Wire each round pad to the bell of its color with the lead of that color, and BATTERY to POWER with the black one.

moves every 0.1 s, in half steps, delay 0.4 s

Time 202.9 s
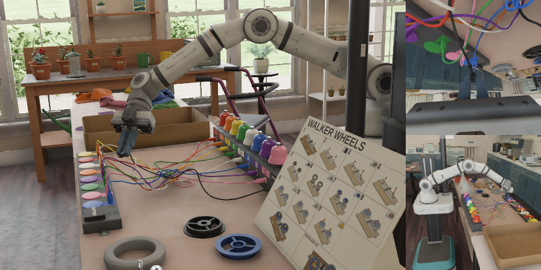C515 R444596558479565427596499471011e540515609

hold
hold
hold
hold
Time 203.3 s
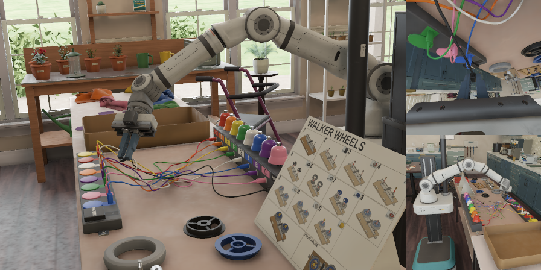C515 R445596556479566427596499471011e540515607

R510498458493508495500
R518498420487522490500
R514498419475542482500
R502496446466560474500
R491496472460572467500
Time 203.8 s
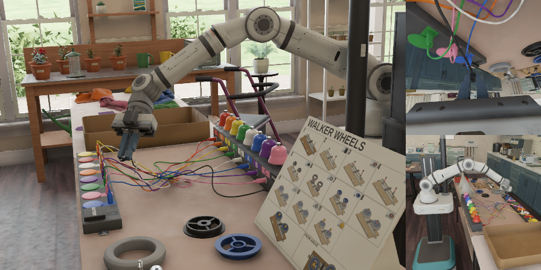C515 R445596555479565427596498471011e540514606

R488498482461576465500
R487502485462578463500
R487502485462576461500
R487504485463574460500
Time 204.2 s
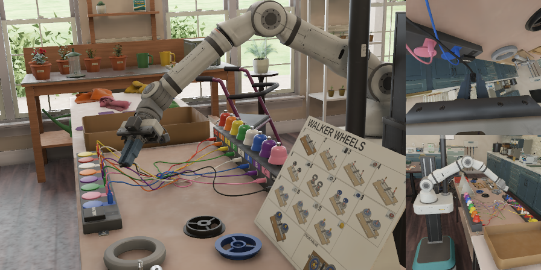C515 R447596541462555426578476442011e545509599

R489504486461574459500
R491504485459572460500
R493506486457570459500
R494506484456568456500
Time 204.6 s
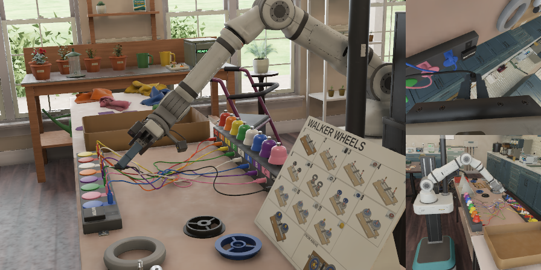C515 R444596537438551440526441423011e549505592

R494506484454566456500
R495506482448564455500
R497506481444562453500
R499504482445554456500
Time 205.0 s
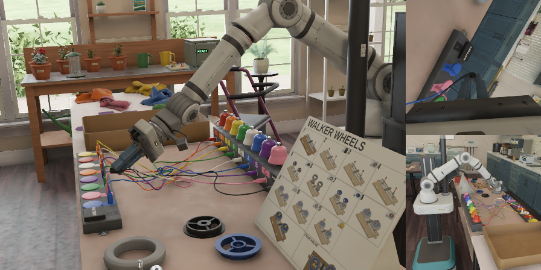C515 R443598535428557460468422446011e552505585

R499504482450544460500
R499504482450540460500
R500504480441544454500
R501504478435546449500
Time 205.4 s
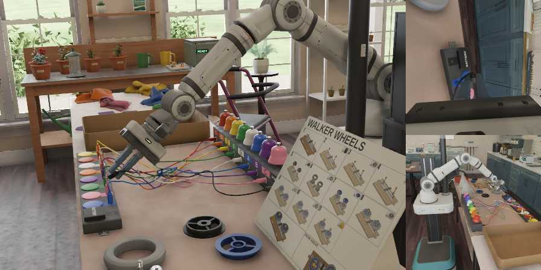C515 R442599531433568469429430500011e551507581

R501508478441538454500
R499514482454528465500
R500532489472516479500
R501546494486506492500
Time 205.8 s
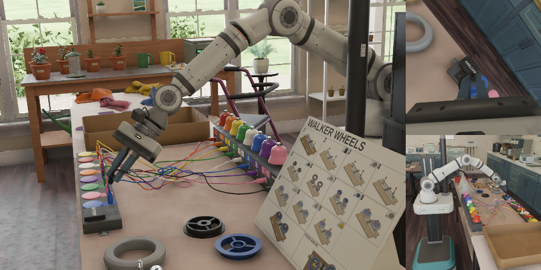C515 R442600527445574461419465548011e548511583

R499544497495502498500
R498530499
R500514500
hold
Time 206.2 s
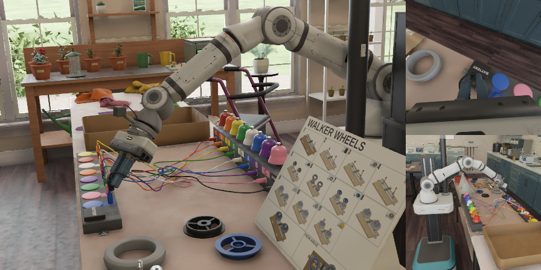C515 R442606524454572449426500567011e544517584

hold
hold
R500500500
R500502500499500502500
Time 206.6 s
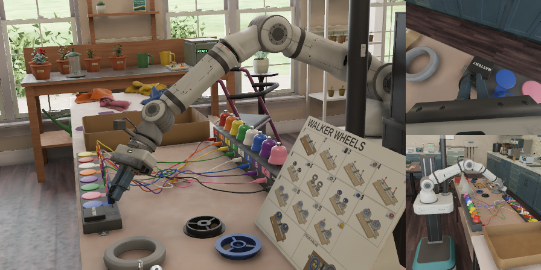C515 R442611523454572448426501567011e543520583

R501510498493500506500
R500516500490500509500
R499516502
R499512502
R499512502
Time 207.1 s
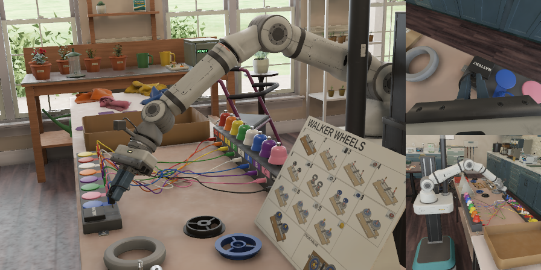C515 R442612523452570447426501567011e543520583

R499514502
R501512503
hold
hold
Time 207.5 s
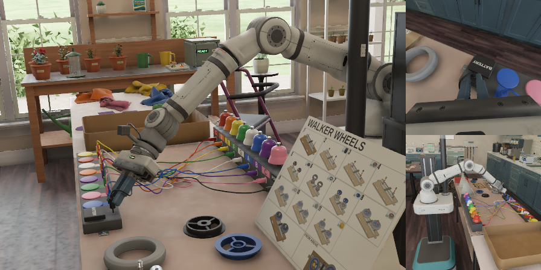C515 R442615523451567445426501567011e542522584

R501506503503502499500
R501514503
R501522503503500499500
R503528503
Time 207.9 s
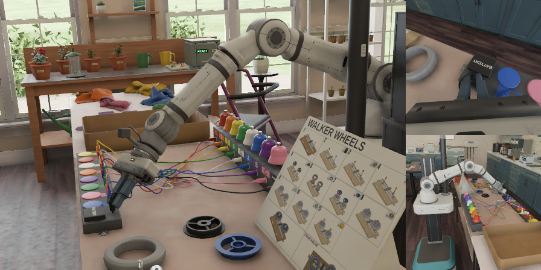C515 R442616523450567445426501567011e542522584

R501534503503500497500
R501534503
hold
hold
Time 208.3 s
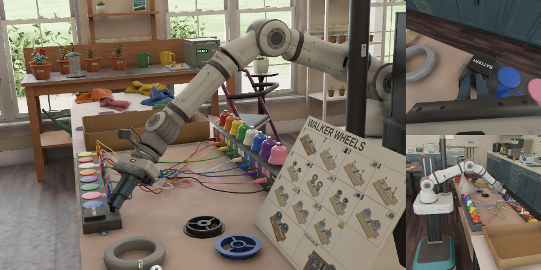C515 R442617523450566445426500567011e542523583

hold
R503528503
R503530503
hold
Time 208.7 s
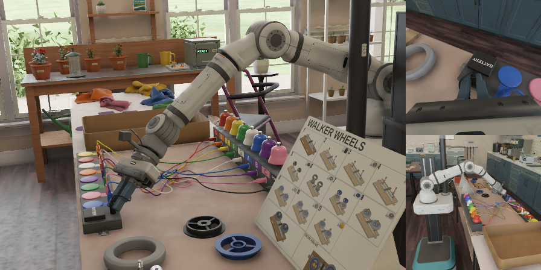C515 R442618523450566444426500567011e541524583

hold
R503522503
R501512503
R501506503503502497500
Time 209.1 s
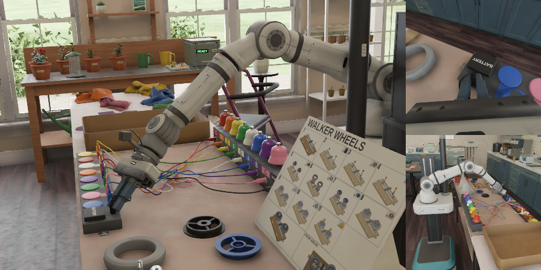C515 R442618523450566444426500567011e541524583

R501500503
hold
R501498503500500500500
hold
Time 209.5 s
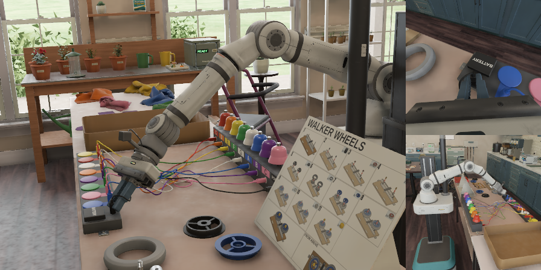C515 R442618523450567445426501567011e542523583

hold
R501498503501500498510
hold
hold
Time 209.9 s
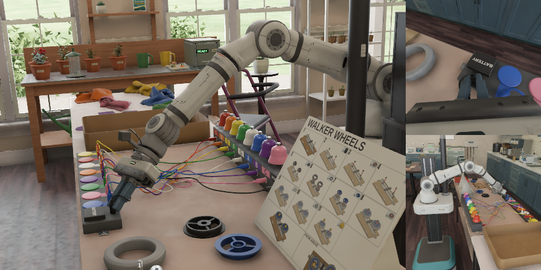C515 R442618523450567445426501568011e542523583

R503500499
hold
hold
hold
